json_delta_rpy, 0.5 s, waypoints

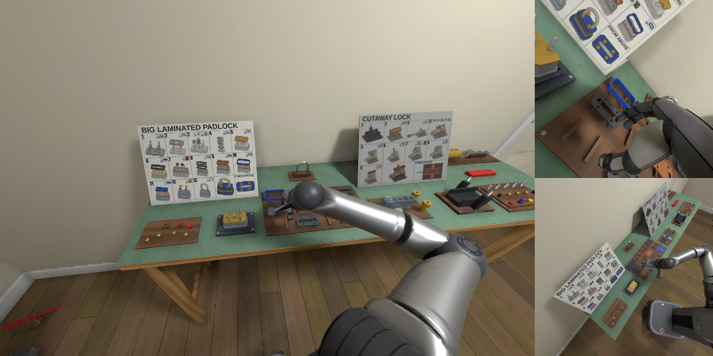R 421 -312 65, 1 2 -100, 90 -43 0, 49, tips 12 8 105, 20 70 105, 5 70 105, -8 34 55. Base. Head -32 40. Camera 122 -48 543, 65 -41 -64, -53 -85 0

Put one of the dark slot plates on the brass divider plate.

{"arm": {"position": {"x": -43.9, "y": -71.0, "z": -18.9}, "rotation": {"roll": -1.2, "pitch": 0.7, "yaw": 0.0}, "thumb": {"thumb_x": 0.1, "thumb_y": 0.0, "thumb_z": 0.0}, "index": {"index_x": 0.0, "index_y": 0.2, "index_z": 0.0}, "middle": {"middle_x": -0.1, "middle_y": -0.1, "middle_z": 0.0}, "ring": {"ring_x": 0.0, "ring_y": 0.0, "ring_z": 0.1}}, "base": {"forward": -0.1, "left": 0.0, "turn_left": 0.0}, "head": {"pan": 0.2, "tilt": 0.0}}
